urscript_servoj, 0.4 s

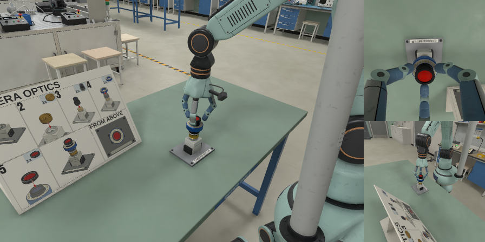R joints -38 7 116 -8 49 -35, 304 246 145, 0 1 -100, 20 98 1, 45, tips 0 -30 147, 26 15 147, -26 15 147. Torso joints 219. Base. Camera -250 598 551, 74 -40 -54, -45 -89 5
servoj([-0.6700, 0.1211, 2.0243, -0.1341, 0.8604, -0.6194])
rq_move(175)
set_thumb([0.000, -0.030, 0.147])
set_index([0.026, 0.015, 0.147])
set_middle([-0.026, 0.015, 0.147])
set_torso([0.219])
set_base([0.000, 0.000, 0.0000])

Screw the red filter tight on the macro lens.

servoj([-0.6699, 0.1206, 2.0250, -0.1347, 0.8599, -0.5937])
rq_move(193)
set_thumb([0.000, -0.024, 0.147])
set_index([0.022, 0.013, 0.147])
set_middle([-0.022, 0.012, 0.147])
